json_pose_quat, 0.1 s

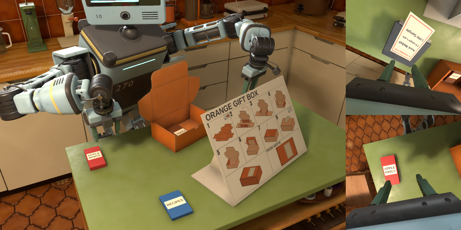R 393 -315 112, -20 7 -98, 26 97 2, 67. L 541 290 136, -21 -1 -98, 3 -100 0, 45. Base. Camera 1282 -754 762, -66 55 -51, 65 76 -2
{"right": {"position": [0.393, -0.315, 0.112], "rotation": [0.104, -0.130, -0.986, -0.022], "gripper": 0.067}, "left": {"position": [0.541, 0.290, 0.136], "rotation": [0.002, 0.994, 0.014, -0.105], "gripper": 0.045}, "base": [0.000, 0.000, 0.000]}

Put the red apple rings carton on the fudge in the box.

{"right": {"position": [0.382, -0.354, 0.093], "rotation": [0.103, -0.148, -0.983, -0.020]}}
